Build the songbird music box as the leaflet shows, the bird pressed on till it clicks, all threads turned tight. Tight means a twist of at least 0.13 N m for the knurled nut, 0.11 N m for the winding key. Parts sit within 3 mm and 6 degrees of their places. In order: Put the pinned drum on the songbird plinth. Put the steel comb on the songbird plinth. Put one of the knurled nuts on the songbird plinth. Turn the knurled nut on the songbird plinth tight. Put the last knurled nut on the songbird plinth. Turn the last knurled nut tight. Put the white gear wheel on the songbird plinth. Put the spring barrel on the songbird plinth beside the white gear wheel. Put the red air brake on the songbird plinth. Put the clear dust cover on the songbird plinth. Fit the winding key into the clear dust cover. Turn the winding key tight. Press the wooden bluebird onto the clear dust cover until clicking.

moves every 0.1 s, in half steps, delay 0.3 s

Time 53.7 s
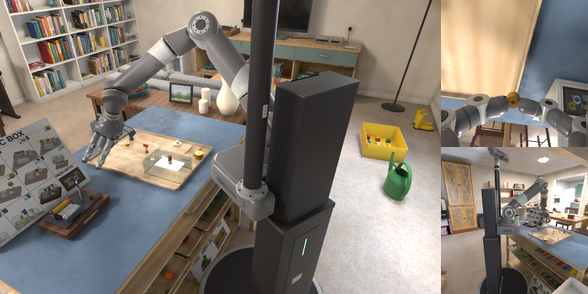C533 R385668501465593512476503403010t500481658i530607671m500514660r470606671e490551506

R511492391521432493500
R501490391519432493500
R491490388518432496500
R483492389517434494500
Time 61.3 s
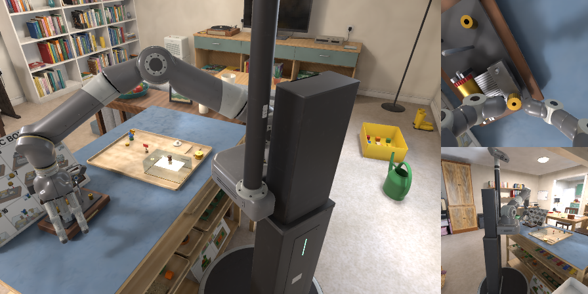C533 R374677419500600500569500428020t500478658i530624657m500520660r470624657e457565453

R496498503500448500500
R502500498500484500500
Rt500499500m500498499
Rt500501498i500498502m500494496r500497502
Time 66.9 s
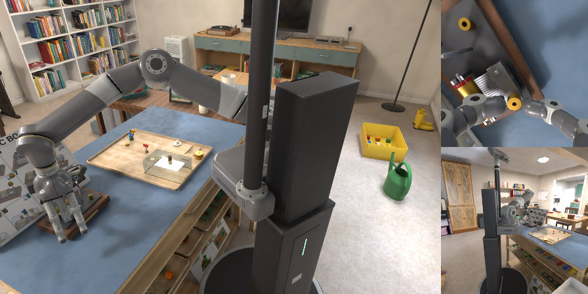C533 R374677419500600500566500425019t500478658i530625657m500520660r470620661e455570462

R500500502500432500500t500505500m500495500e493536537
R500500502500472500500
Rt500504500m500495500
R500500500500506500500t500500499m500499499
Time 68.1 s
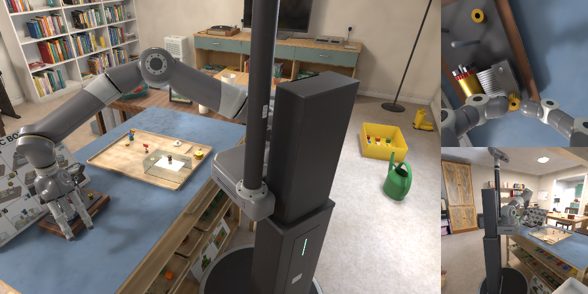C533 R374677419500600500564500423011t500481657i530619662m500516659r470619661e456568459

R498500500500602502500r500499501e506490471
R498502500500602502500r500500499
R500502502500604500500
R500502502500604500500
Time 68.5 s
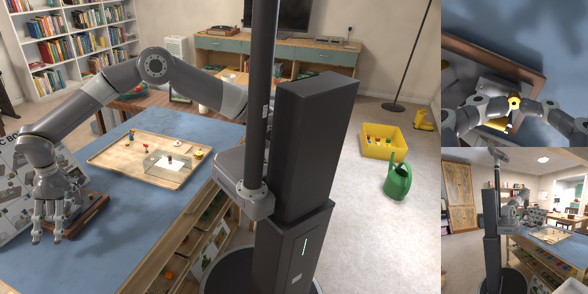C533 R374677419500600500490500400011t500481658i530612667m500516660r470617663e457565451

R500502502500602500500r500498502
R500502502500604500500
R500502502500608500500
R500502502500608500500
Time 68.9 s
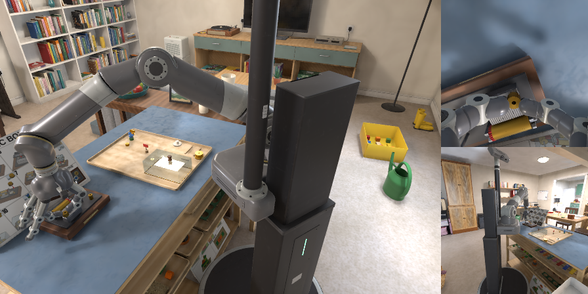C533 R374677419499600500422500438011t500481658i530612667m500516660r470616663e459563444

R500502502498608500500r500501499
R500502502498608500500
R500502502500608500500
R500502502500608500500r500499500
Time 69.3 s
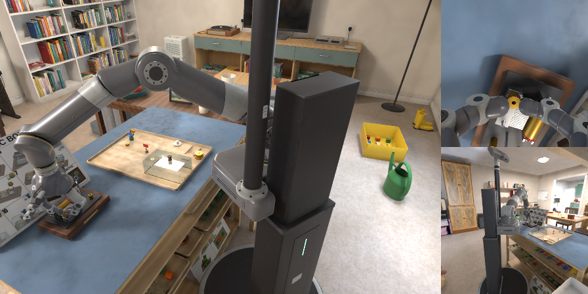C533 R374677419500600500401500515011t500481658i530612667m500516660r470614666e460562438

R500502502500590500500t500502499i500504497m500498499r500499500
R500502502500550500500t500501500i500501499m500499500
Rt500499500i500501500m500501500r500501500
Rt500497500m500503500
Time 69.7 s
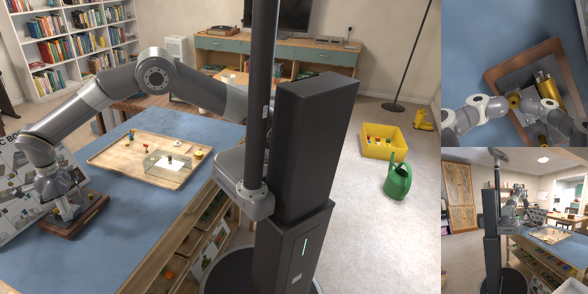C533 R374677420500600500444500583011t500481658i530612667m500515659r470614665e461562432

Rt500497500i500502499m500504500
Ri500501500
Rt500498500
hold
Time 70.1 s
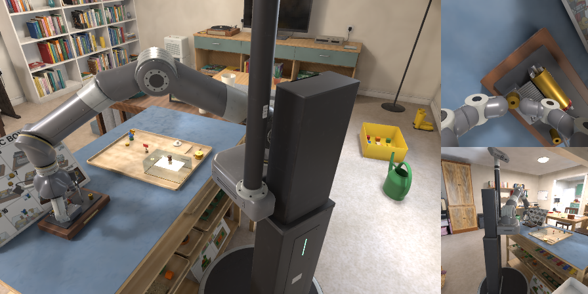C533 R374677420500600500455500589014t500479658i530611668m500516659r470615665e462562431

hold
R500500498500482500500i500507495m500501500r500505496
R500500498500438500500t500501500i500510492r500507494
R500500500502404500500i500510492r500508493
R500498500500392500500i500506494r500506495
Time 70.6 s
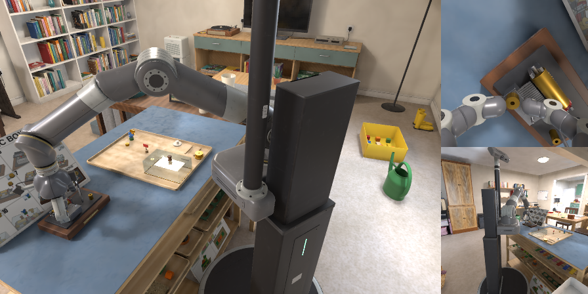C533 R374677420500600500453500588018t500477658i530612668m500519660r470615665e461562431

R500498500500392500500i500505496
R500500500500392500500i500505496r500502498
R500500498500392500500
R500500498500392500500i500504496
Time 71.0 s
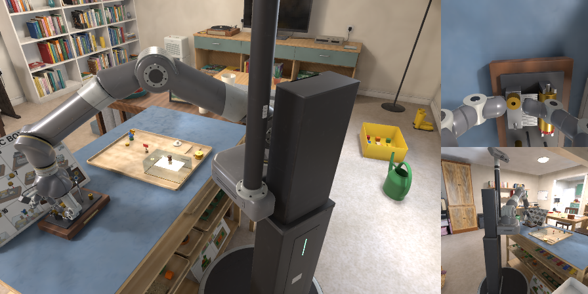C533 R374677420500600500407500536018t500478657i530619662m500520660r470623658e460562436

R502500500500394500500r500504497
R502500500500396500500
R500498500502396500500r500504496
R500498500502396500500r500501499
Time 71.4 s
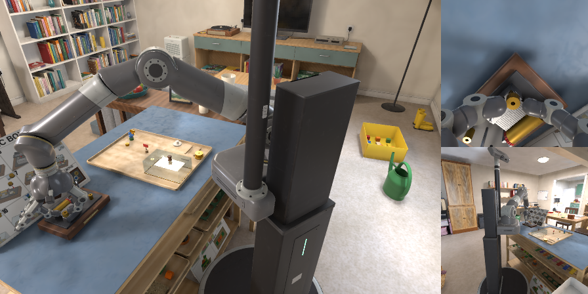C533 R374677419499600500411499455018t500478657i530623658m500520660r470621660e459563442

R502500500500398500500
R502500502500398500500
R502500500500398500500
R502500500500398500500
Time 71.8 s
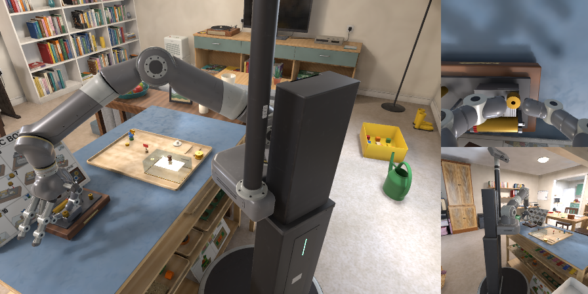C533 R374677419499600500470500405018t500478657i530624657m500520660r470625656e458564448

R500500502502398500500
R500500500502398500500
R502502500500398498500e490524542
R502502500500396498500e485542567
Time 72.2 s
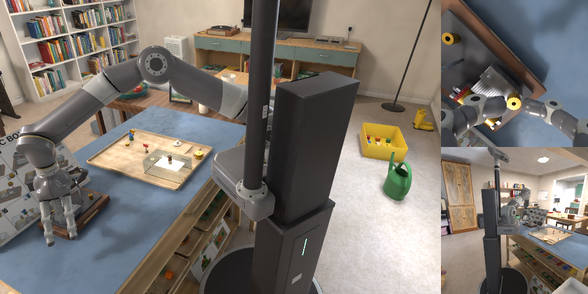C533 R374677419499600500547500412018t500478657i530624657m500520660r470625657e457565454

R499500504500396500500m500498500e486552571
R498498502500430502500m500496500e492536546
R500498500500472500500
Rm500496500
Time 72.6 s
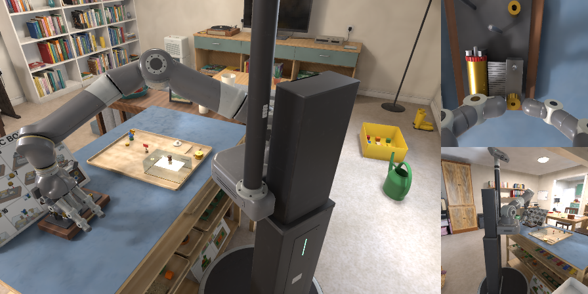C533 R375677419500600500596500472018t500478657i530624657m500520660r470625657e455571463

R502502500500506500500m500500501
R502502500500540500500t500503499i500498502m500497498r500498502e505480479
R500502498500582500500i500495505m500496498r500494505e509460448
R499498496500604500500t500504499i500493505m500495498r500493506e514450427
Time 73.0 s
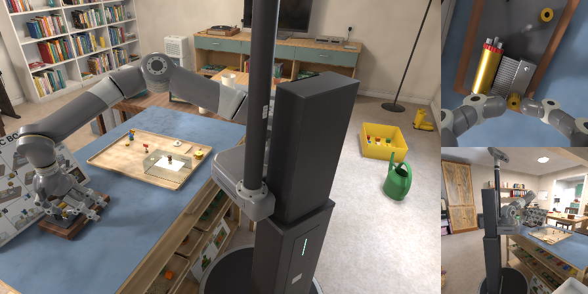C533 R374677419500600500600500494015t500478658i530624657m500516660r470625657e454575468

R500498500500608500500i500493506e517456421
R498498500500608500500i500496503r500494504e514472438
R498498500500606502500i500496503
R498498500500604502500t500503499r500496503
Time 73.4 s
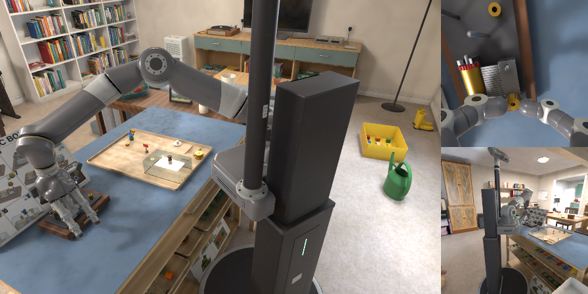C533 R375677419500600500578500437012t500480657i530619662m500515659r470619661e456568459

R498500502500602500500i500497502
R500502502500602500500m500495498
R500502502500602500500
R500502502498604500500
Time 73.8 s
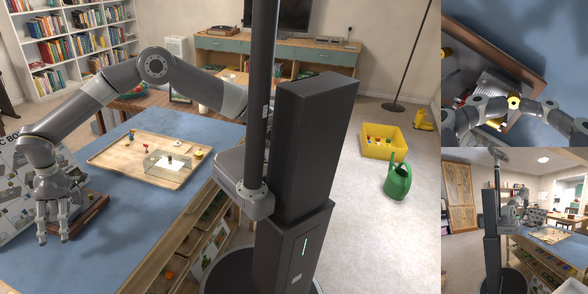C533 R374677419499600500508500400011t500481657i530615665m500515660r470614665e458564449

R500502502498606500500
R500502502500608500500
R500502502500608500500
R500502502500608500500
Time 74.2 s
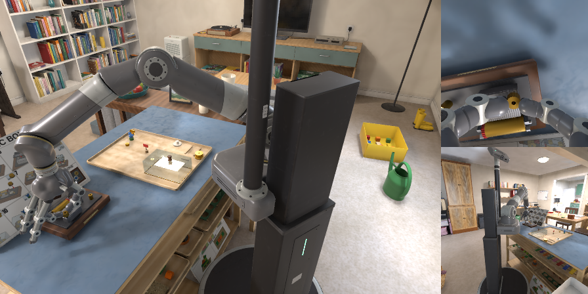C533 R374677419500600500434500425011t500481657i530614665m500515660r470614666e459563443

R500502502500608500500
R500502502500606500500e507502463
R500502502500606500500
R500502502500608500500
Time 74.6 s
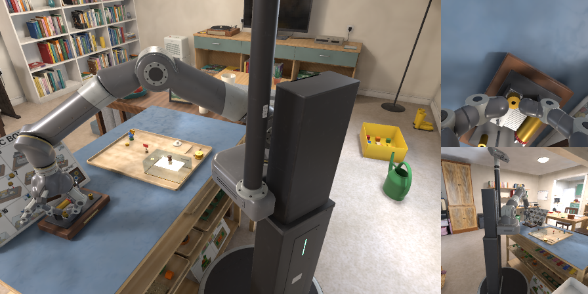C533 R374677419500600500400500499011t500481657i530614665m500515660r470614666e460562437

R500502502500608500500
R500502500500584500500t500502499m500498499
R500500500500540502500t500501500m500501500
Rt500499500m500502500
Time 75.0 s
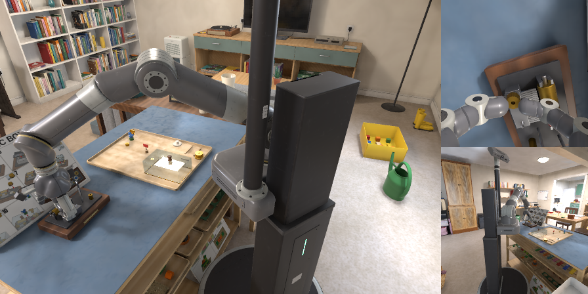C533 R374677420500600500432500573011t500480658i530614665m500515660r470614666e461563430

Rt500497500m500503500
R500502500500472500500m500503500
R500502500500430498500t500497500
R500500500502400500500t500499500i500503497m500502500r500504497
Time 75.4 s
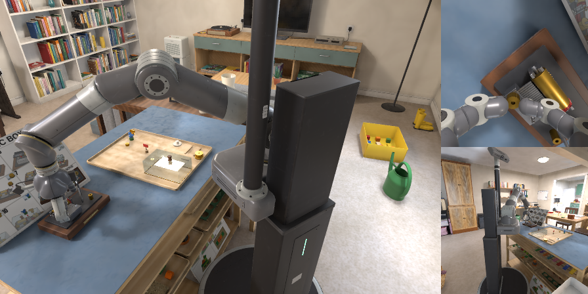C533 R374677420499600500455500589013t500480658i530614665m500516659r470614666e462563427

R500500500500392500500i500507495m500502500r500507494
R502498498500392500500i500508494r500508494
R500500500500392500500i500507495r500507494
R500500498500392500500i500504497r500505496
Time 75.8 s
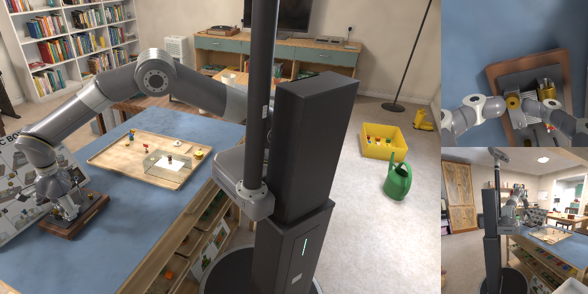C533 R374677420499600500414499551018t500477657i530615665m500519660r470615665e461563431

R502500500502392500500
R502498500502392500500i500501499r500504496
R502498500500392498500i500501499
R500500500500394498500
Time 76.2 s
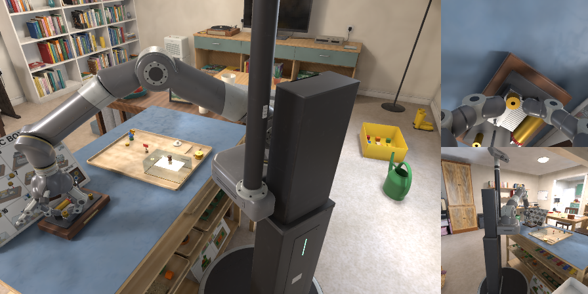C533 R374677419499600500404499471019t500477657i530624658m500520660r470621660e460562438

R500502500500396500500i500502498r500504496
R500500500500398500500
R502498500500398500500
R502500500500398500500i500503497
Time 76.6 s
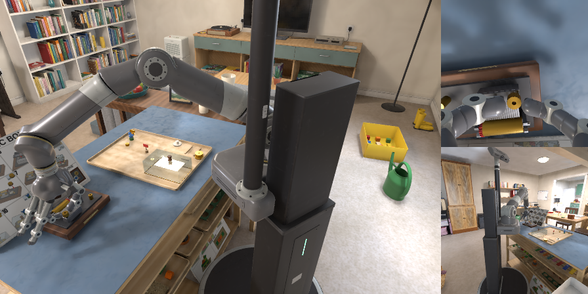C533 R374677419500600500457500410019t500477657i530623659m500520660r470621660e459563444

R502500500500398500500
R502500502500398500500
R500500502500398500500
R500500502500396500500e493516533
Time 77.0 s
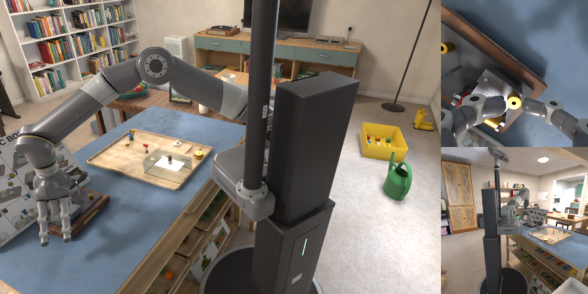C533 R374677419500600500534500406019t500477657i530622659m500520660r470622660e458564450

R502500500500394500500e488530558
R500500500500404500500t500505500i500502498m500496500r500503497e487540564
R498500502500442500500
R500500500500480500500m500496500
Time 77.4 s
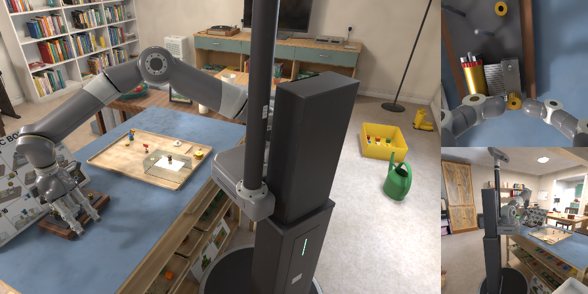C533 R374677419500600500591500459019t500477657i530622659m500520660r470622660e457567456

Rt500504500i500503497m500499500
Rt500500499i500503497m500498499
Rt500501499i500501499m500496498r500501499
Rt500502499i500499500m500495498r500499500
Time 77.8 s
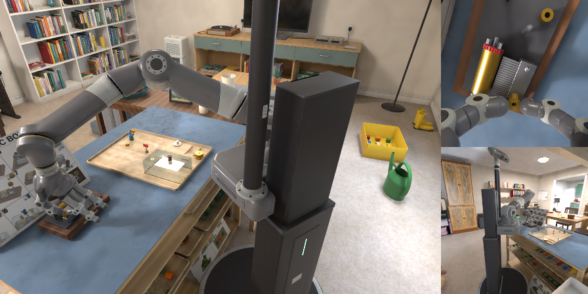C533 R374677420500600500600500495012t500481658i530621660m500517660r470621661e455572464

R500500500500510500500t500502499i500499501r500499501
R500500500500546500500e500500500
R500500498500582500500t500503499i500501499r500502498
R500502498500598500500r500501499
R500502498500600500500
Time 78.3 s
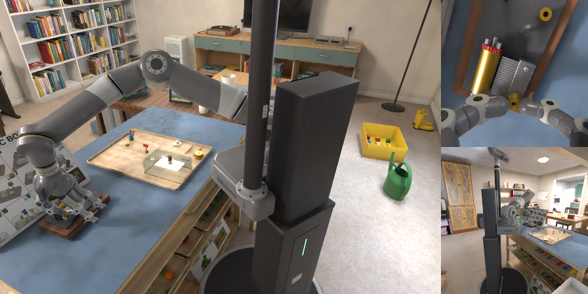C533 R374677419500600500600500492011t500481658i530617663m500516659r470617664e455572464

R500502500500598500500i500498501r500497502
R498502500500598500500i500497502
R498502500500600500500
R498502500500598500500i500497502r500497502
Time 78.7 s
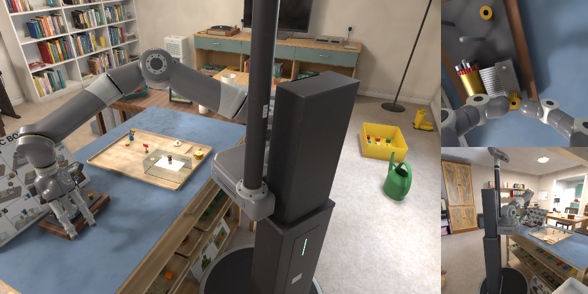C533 R374677419500600500571500430011t500482657i530618663m500515659r470618663e455570462

R498502500500598500500
R498502500500598500500e503496490
R498502500500598502500
R498502502500598502500
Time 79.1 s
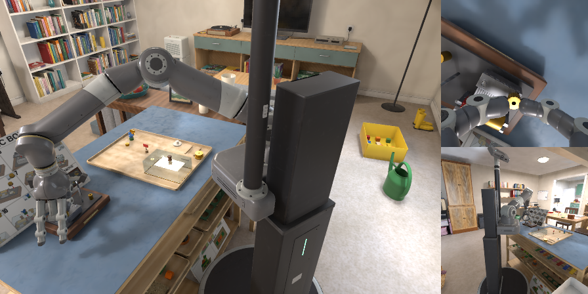C533 R374677419500600500504500400011t500482657i530615665m500515659r470615665e456568458

R498502502500598500500
R498502502498598500500
R498502502498598500500
R498502502500598500500
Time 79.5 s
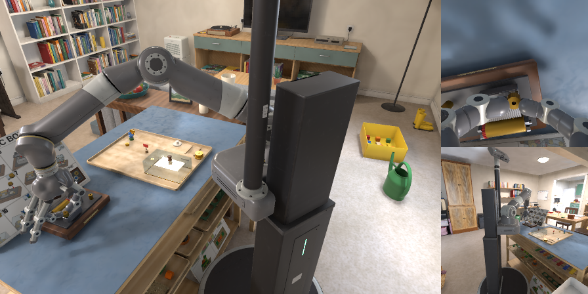C533 R374677419499600500434500425011t500482657i530613666m500515659r470613666e457566455

R498502502500600500500
R500500502500598500500
R500502502500598500500
R500502502500598500500
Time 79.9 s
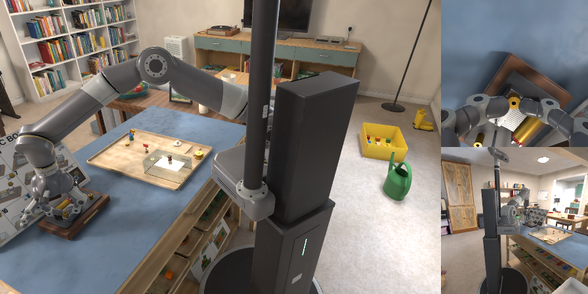C533 R374677419500600500400500491011t500481658i530613666m500515659r470613666e458565450

R500500502500598500500
R500500502500590500500t500502499m500497499
R500502502500554500500t500501500m500499500
Rt500499500m500501500
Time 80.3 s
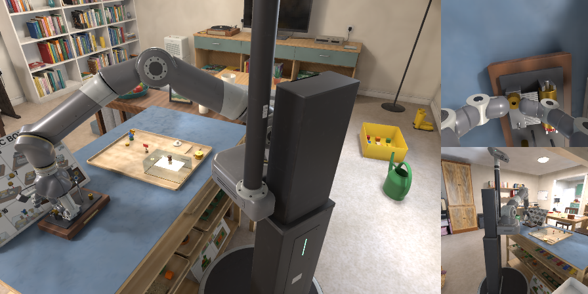C533 R374677419500600500422500562011t500481658i530613666m500515659r470613666e459563445

Rt500497500m500503500
R500502502502488500500m500504500
R500500500502450500500t500497500m500503500
R500500500500412500500
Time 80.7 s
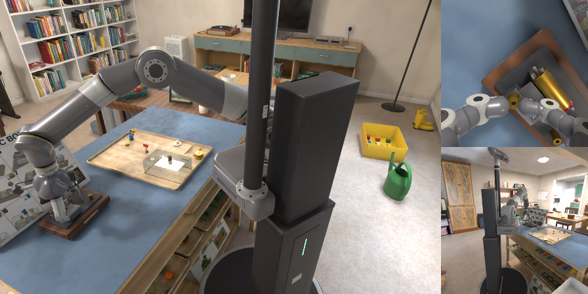C533 R374677420500600500455500589011t500481658i530613666m500515659r470613666e459563442

R500498500500398500500i500503498m500501500r500503498e496504533
R500498500500398500500i500507495r500507495
R500500498500398500500i500508494r500508493
R500500498500396500500i500507494m500501501r500507494
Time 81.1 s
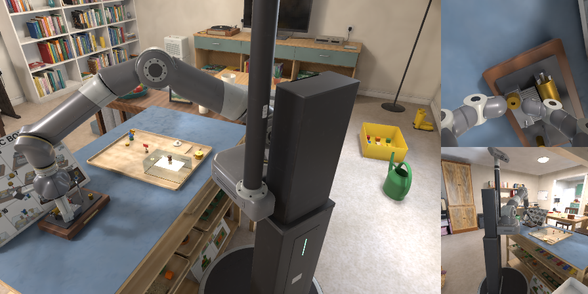C533 R374677420500600500426500568017t500478658i530613666m500519659r470613666e459563444

R502500500500396500500i500505496r500505495
R502500500500398500500r500504497
R502500498500398498500i500502498
R500500500500398498500
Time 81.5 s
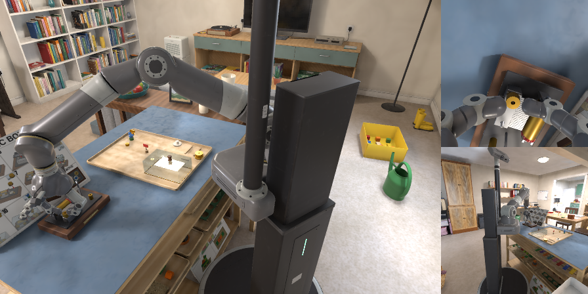C533 R374677419499600500400499495018t500478657i530621660m500519659r470620660e458565450

R500500500500398500500e494514529
R500500502500400500500
R502500500500402500500i500503497
R502500498500404500500i500503497
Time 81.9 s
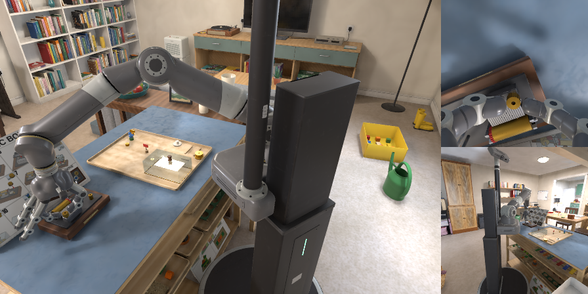C533 R374677419500600500434500425019t500478657i530622659m500520660r470625657e457567455

R502500500500404500500i500503497
R500500502500402500500i500503497
R500500502502402500500i500506494
R502498500500402502500
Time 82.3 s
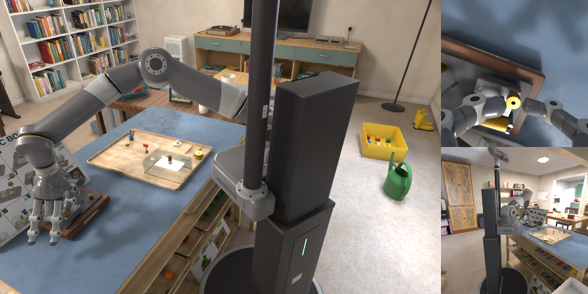C533 R374677419500600500504500400019t500478657i530619662m500520660r470624657e456569460

R502500500500402500500e495518525
R502500502500400500500e490536542
R500502502500400500500t500502501m500498500e489548552
R500500502500428500500t500505501m500495500e491540538
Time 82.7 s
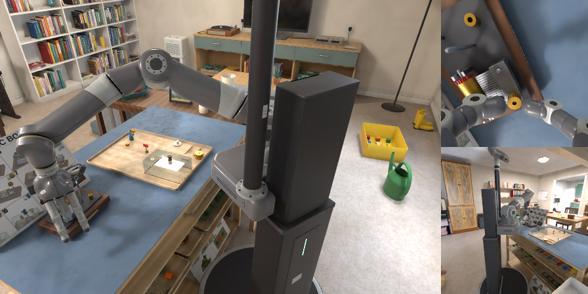C533 R374677419500600500572500430019t500478657i530618663m500520660r470624657e455570463

R500500500500470500500t500505500
Rt500505500m500495500
R500500498500504500500t500500499m500498499
R502500498500534500500t500502498i500504497m500495497r500497503e502484484
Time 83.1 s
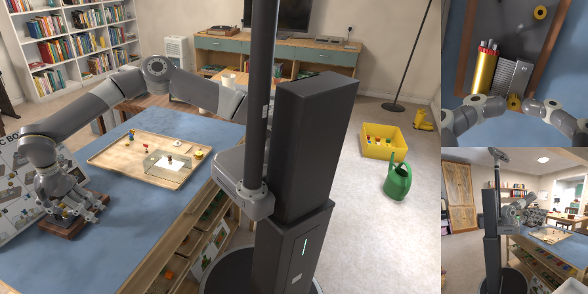C533 R375677420500600500600500492016t500479658i530619662m500518660r470624657e453579472

R502502498500574500500i500502498r500495504e508458458
R500500498500600500500t500503499i500501499m500495498r500495505e512446438
R500500500500608500500t500503499i500499501e514448429
R500500500500606500500i500495504r500495503e514456423
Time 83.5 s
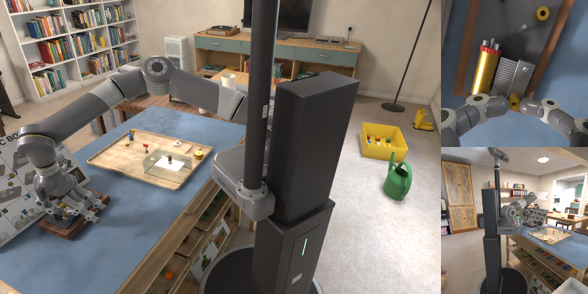C533 R375677419500600500599500484012t500481658i530619662m500516660r470624658e454578471

R500500500500604500500i500496503r500496503e514466427
R498500500500604500500i500498501
R498500500500602500500i500498501r500498502
R498500502500602500500i500497502
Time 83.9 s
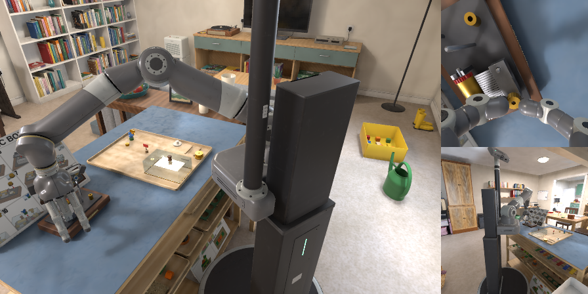C533 R374677419500600500558500419011t500481658i530620661m500515659r470618662e457567456

R500502502500602500500
R500502502500604500500
R500502502500606500500
R500500502500608500500
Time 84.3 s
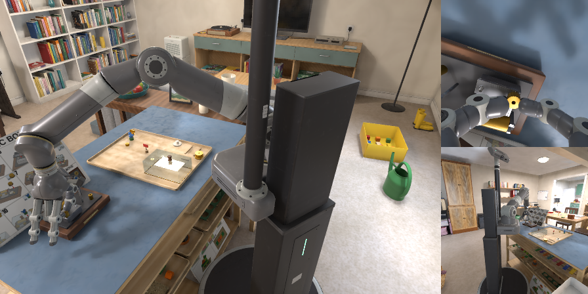C533 R374677419500600500482500402011t500481658i530616664m500515660r470615665e458564447

R500500502500608500500
R500502502500608500500
R500502502500606500500e507498463
R500502502500608500500
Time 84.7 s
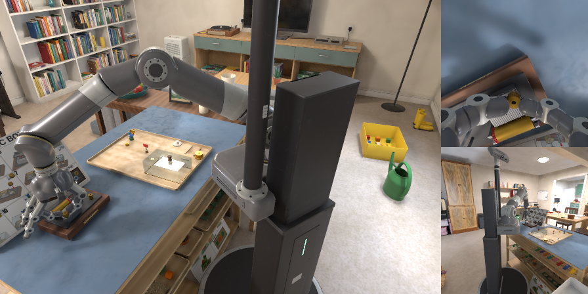C533 R374677419500600500416500446011t500481658i530614666m500515660r470614666e459563442

R500502502500608500500
R500500502500608500500
R500500502500608500500
R500502502502590500500t500502499m500498499
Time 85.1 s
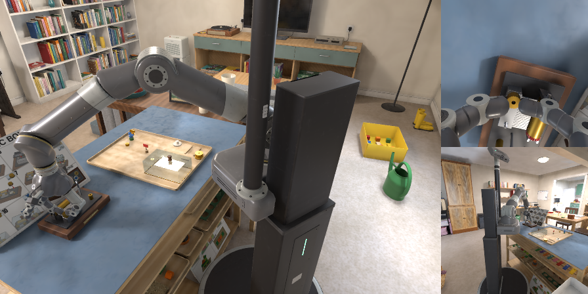C533 R374677419500600500403500525010t500481658i530614666m500515660r470614666e461562434

R500502500502548500500t500501500m500499500
R500500500500516502500t500499500m500501500
Rt500497500m500503500
R500502500500498500500t500496500m500504500
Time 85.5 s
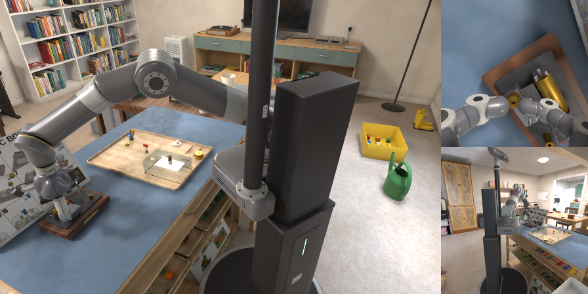C533 R374677420500600500449500586010t500481658i530614666m500515660r470614666e462563428

hold
Rt500499500i500505496m500503500r500505496
R500498500500498500500i500508494r500508494
R500498500i500509493r500509493
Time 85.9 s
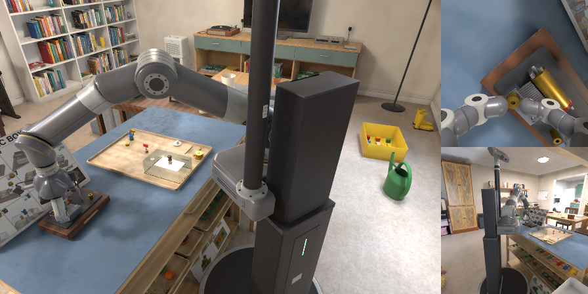C533 R374677420499600500456500590015t500479658i530614666m500517660r470614666e462563428

R502498500500482500500i500507495r500506494
R502498498500444500500r500504497
R500498498500412500500i500502498r500502498
R498500500500400500500r500504496
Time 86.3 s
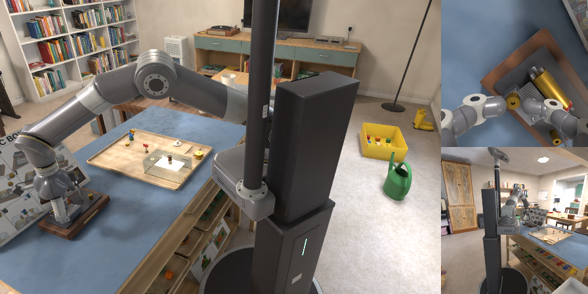C533 R374677420500600500455500589019t500478658i530620661m500520660r470621661e462563428

R500500500500400500500i500503498r500502498
R502500500500402500500i500504496
R502500500500402500500i500503497
R500500500500400500500
